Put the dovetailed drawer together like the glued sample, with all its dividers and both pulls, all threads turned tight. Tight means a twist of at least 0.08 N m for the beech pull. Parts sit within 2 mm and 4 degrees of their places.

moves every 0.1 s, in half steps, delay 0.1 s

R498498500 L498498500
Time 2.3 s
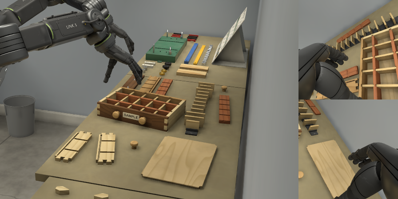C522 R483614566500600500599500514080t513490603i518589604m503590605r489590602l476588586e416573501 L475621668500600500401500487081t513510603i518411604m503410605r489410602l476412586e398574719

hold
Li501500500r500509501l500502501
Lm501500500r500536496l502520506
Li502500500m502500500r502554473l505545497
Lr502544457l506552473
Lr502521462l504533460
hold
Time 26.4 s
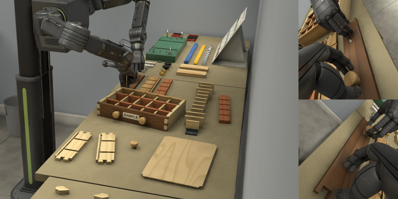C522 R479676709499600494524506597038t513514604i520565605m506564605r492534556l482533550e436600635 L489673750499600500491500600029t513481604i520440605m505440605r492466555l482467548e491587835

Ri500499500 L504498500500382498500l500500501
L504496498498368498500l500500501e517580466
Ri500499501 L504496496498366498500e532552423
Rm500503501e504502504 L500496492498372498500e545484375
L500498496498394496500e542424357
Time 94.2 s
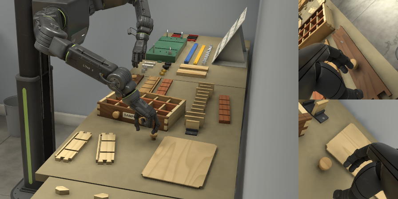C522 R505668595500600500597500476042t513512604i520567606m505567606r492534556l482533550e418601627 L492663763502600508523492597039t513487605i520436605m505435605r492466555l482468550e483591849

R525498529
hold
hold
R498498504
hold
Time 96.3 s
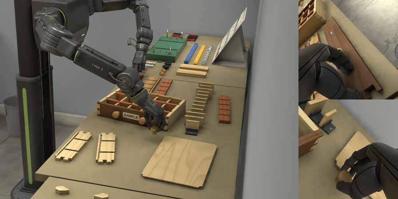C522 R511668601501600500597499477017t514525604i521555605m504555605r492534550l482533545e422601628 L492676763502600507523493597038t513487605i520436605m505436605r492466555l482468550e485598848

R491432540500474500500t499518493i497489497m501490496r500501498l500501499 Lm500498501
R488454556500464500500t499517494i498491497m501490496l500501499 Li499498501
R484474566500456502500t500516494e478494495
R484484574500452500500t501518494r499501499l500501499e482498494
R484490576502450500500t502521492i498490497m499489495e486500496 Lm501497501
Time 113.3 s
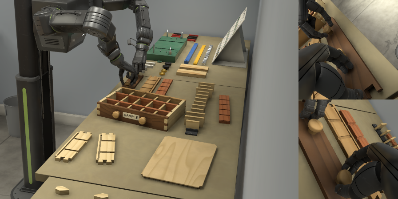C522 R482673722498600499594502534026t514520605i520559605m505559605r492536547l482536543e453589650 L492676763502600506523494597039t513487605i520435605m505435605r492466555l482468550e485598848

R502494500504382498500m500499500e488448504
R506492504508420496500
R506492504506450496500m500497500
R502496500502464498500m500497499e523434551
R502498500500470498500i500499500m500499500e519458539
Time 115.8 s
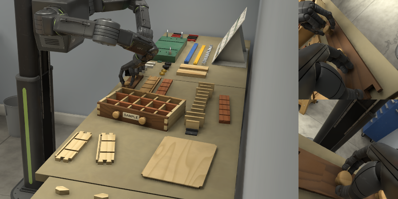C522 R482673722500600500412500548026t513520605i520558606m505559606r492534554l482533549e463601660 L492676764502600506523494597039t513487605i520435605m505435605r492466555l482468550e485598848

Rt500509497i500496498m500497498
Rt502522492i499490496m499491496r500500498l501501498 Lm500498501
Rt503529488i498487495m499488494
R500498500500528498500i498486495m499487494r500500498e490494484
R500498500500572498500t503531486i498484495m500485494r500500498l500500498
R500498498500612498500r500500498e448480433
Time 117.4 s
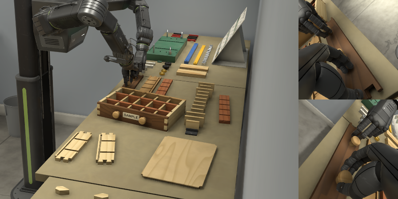C522 R482673722500600499534501594019t513524604i521555605m506556605r492535548l482535543e451579651 L492676764502600506523494597039t513487605i520435605m505435605r492466555l482468550e485598848

R502498496498558498500t504525490e454616437
R502500498498588498500t505526490i498487496m500486495
R502498498498620498500t505527489m500486494r500501500 Li499502501
R504498498500640496500i498486495e518600516
R506498498502644496500t504525489e553562549 Li499502500
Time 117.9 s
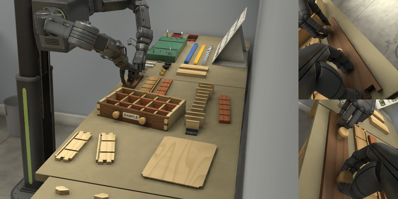C522 R481673722499600499573502568018t512525604i520555605m505557605r491536547l482535543e444602640 L492676763502600506523494597039t513487605i520436605m505435605r492466555l482468550e485598848

R504498502502634496500t502524490i497486495e592486584
R504498502500622496500t501523491m500487495e620394631
R504496498498588496500e597374623 L500512504
R504496494496552496500
Rt503525490i498488496m500488495
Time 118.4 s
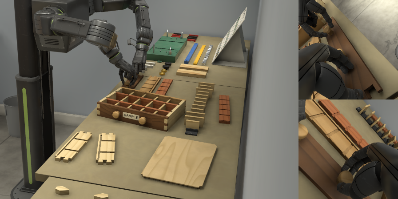C522 R482673723499600501599501487018t512524604i520555605m505556605r491536547l482535543e460598656 L492676763502600506523494597039t513487605i520436605m506435605r492466555l482468550e485598848

hold
hold
Rt502524491i498488496m500489496
R498500500500500500500 Lm500499501
hold
hold
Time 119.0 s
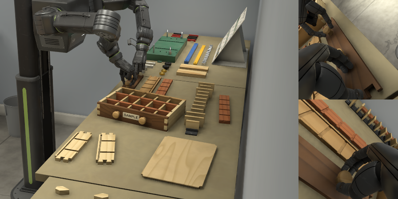C522 R482673722501600500597499477019t514524604i520555605m506556605r491536547l482535543e463593662 L492676764502600506523494597039t513487605i520435605m505435605r492466555l482468550e485598848

hold
R500498498500494500500t501517495i499491498m499492497e498486498
R502498496500480500500t500505499i500497499m500498499e490476490 Li500503500m500499500
R500498496500444502500t500499500i500501500m500501500
R498498496498406502500t500499500i499502500m501502500e444482429
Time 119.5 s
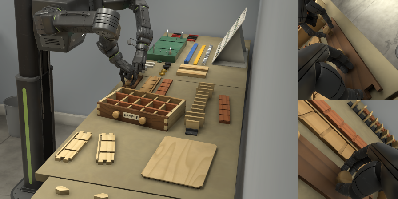C522 R482673722501600500599499483020t514523605i520555605m505556605r491536547l482535543e462591662 L492676764502600506523494597039t513487605i520435605m505435605r492466555l482468550e485598848

R496498496498376502500t499499500i499502500m500502500e419506400
R496498496500362500500t499499500i500502500m500503500e411520398
R496500496502356500500t499498500i500503500m500503500e426508424
R498498498504360500500e465462479
R502496502506392498500
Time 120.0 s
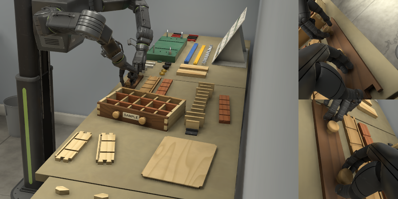C522 R481673721498600497577503564028t514520605i520561605m506561605r491536547l482535543e449591646 L492676763502600506523494597038t513487605i520435605m505436605r492466555l482468550e485598848

R506492504506428496500 Lm500498501
R508492502504454496500e526422557
R506496498502466498500t500499500i500498500m500499500r500499502l500500501e521448545
R504498498500470498500i500499500m500499500l500499503
R504500500500472498500r500498505l501498504
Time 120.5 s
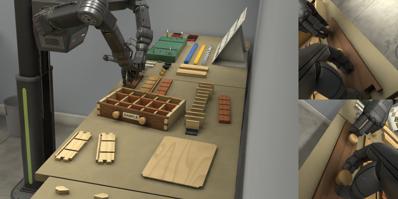C522 R482673721500600499539501592029t513519605i520560605m506561605r491536548l481535543e451577652 L492676764502600506523494597039t513487605i520435605m505436605r492466555l482468550e485598848

R500500502500470500500l501499504
R498500502502470502500r500499504l501499503
R496500500502470502500r500500502
R498500500500450500500t499500500r500500502l500500501 Lm501497501
R500500500500416500500l500500501e508580492
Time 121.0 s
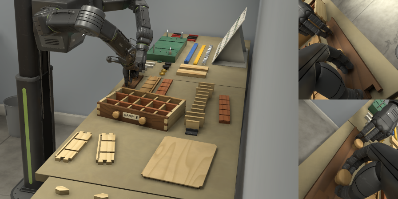C522 R482673722500600499519501598029t513519605i520560605m506560605r491534553l482533548e449587646 L492676763502600506523494597038t513487605i520436605m505436605r492466555l482468550e485598848

R500500502500386500500l500500501
R498498502502366502500r500500501l500500501e549562543
R498498504502358502500
R496496506502356502500e572518586 Le504504494
R496496506502380502500e564494584
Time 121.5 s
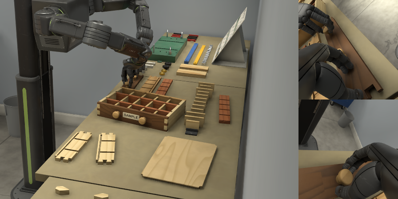C522 R483673722501600499441501581029t512519605i520560605m506561605r491534555l482533550e455601650 L492676763502600506523494597038t513487605i520436605m506436605r492466555l482468550e485598848

R498498504500424502500
Lm500496501
hold
R498500498 Li499503501
hold
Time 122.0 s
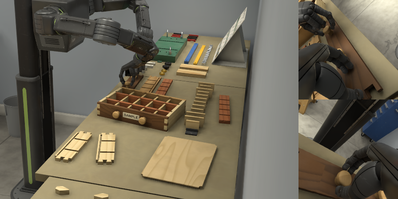C522 R482673722500600500412500548029t512519605i520560605m506560605r491534555l482533550e463600661 L492676764502600506523494597039t513487605i520435605m505436605r492466555l482468550e485598848

Rt500503500i500497500m500497500
Rt500505500i500495500m500495500
Rt500505500
Rt500500499i500496500m500495500 Li500503500
Rt502516495i499493498m499494497r500500499
Rt504531487i498486495m499487494r500500498l501500498
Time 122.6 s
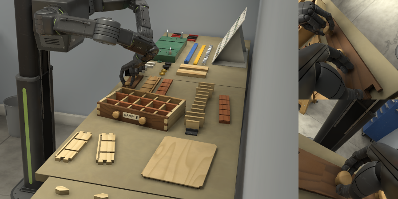C522 R482673722500600499412500548023t512521605i520556606m506556605r491534555l482533550e463600661 L492676764502600506523494597039t513487605i520436606m505435606r492466555l482468550e485598848

R500500500500508500500t505539480i498481492m499483491
R500498500500544498500r500500498 Li500503499m500497500
R500498498500588498500t505537481m499482492r500500498l501500498e458490443
R500498496500622498500t505535483i496484493m498483492r500500498
R500498496502638498500t505531486i495486495m498485494r500500498l500500498e432464424 Lm500498501
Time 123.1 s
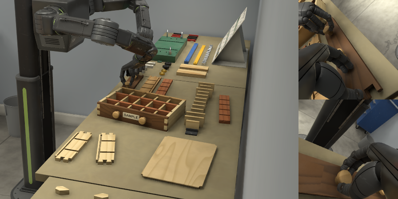C522 R482673722501600499424501565017t512524604i523554605m506555605r492534552l482533547e460600657 L492676764502600506523494597039t513487605i520435605m505435605r492466555l482468550e485598848

R500498496502642498500t505526489i496488496m499487495r500500498l500500498
R500500498502640498500t504522492i497490497m500490496r500500498
R500498500504612500500t503519493i498490497r500500498l500501498e476420495
R500498500506580500500t502518494i497489497r500501498
R502500498504556498500e511416542
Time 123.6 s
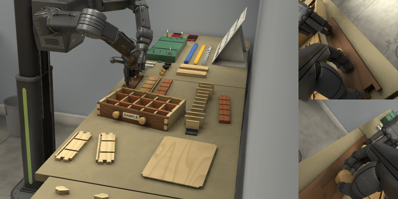C522 R482673722501600498508502600018t513524604i521555605m505556605r492534549l482533545e450588647 L492676764502600506523494597039t513487605i520435605m505435605r492466555l482468550e485598848

R496500502502542500500t502519493r500501499l500501499e513436540
R492500504502536502500t502522493i498487496m500489496r500501499e490514484 Li499503501m500498501
R494498502500536502500t502525491i498486495m500487495e466574441 Li499501501
R498498498500540500500t503527490
R502500496498554498500t504526490i498488496m499488495l500501500 Li500500501
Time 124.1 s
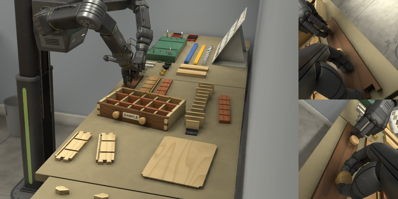C522 R482673722499600500539500592019t512523604i520554605m505555605r492535548l482535543e449583648 L492676764502600506524494597037t513487605i520438605m505435605r492466555l482468550e485598848

R500500498498584498500t504524491i498488496m499488495 Li500498501
R502500498498616498500t503522492i498488496m499489495
R504498498500638496500t503521492i498489496 Li500498500
R506498498502642496500e543584541 Li500497500
R504498500502634496500i497488496e582508576
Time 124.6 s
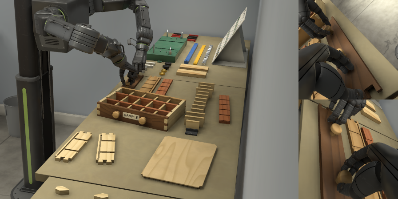C522 R481673722499600498584502554018t512524604i521555605m505556605r492536547l482535543e445605641 L492676764502600506524493597037t513487605i520438605m505435605r492466555l482468550e485598848

R504498502502624496500t503524491i497487496m500488496e615404625 Li500496501
R504498498500594496500t503526490e601372627 Lm501498502
R506498496496556496500i498487496m500487495 Li500495501
R504498494m500488495
Rt504524491i499488496m500489495 Li500495501
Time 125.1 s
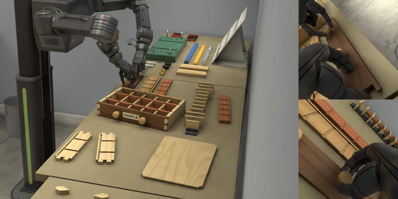C522 R482673723500600501598500480018t512524604i519555605m504555605r492536547l482535543e461594659 L492676764502600506524494597038t513487605i520438605m505435605r492466555l482468550e485598848

Rt503523492i499489496 Li500495500
Rt502522492m501490496 Li500494500
Rt501515496i499493498m500494498
R500498498500494500500t500504500i499498500m500498500e498484500
R500498498500476500500t500499500i500501500m499501500e490474490 Li500495501
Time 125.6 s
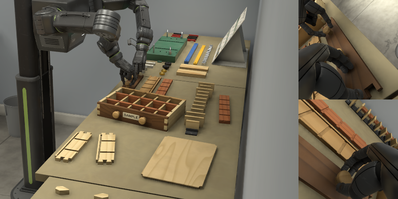C522 R482673722500600500597500477019t513523605i520555605m505555605r492536547l482535543e463593662 L492676764502600506524493597039t513487605i520436605m505435605r492466555l482468550e485598848

R498498496500436502500t500499500i500501500m500501500 Li500495501
R496500496500398502500t500499499i500502499m500502499e438486422
R496500496500372502500t499499500i500503500m500503500e415508394
R496500496500360500500t499497499i500504500m500504500e413522402
R496500496502356500500m500502500e434500436
